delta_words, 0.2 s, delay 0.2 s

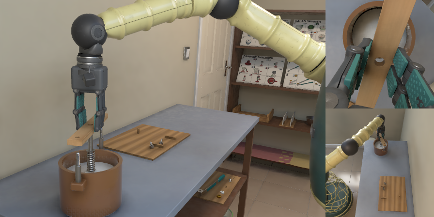R -180 245 799, -1 100 0, -100 -1 9, 34. Base. Camera 484, 1 24 97, 100 -4 0

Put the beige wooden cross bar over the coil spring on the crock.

R right 1 down 11 tipaway 0 close 33 B500500500
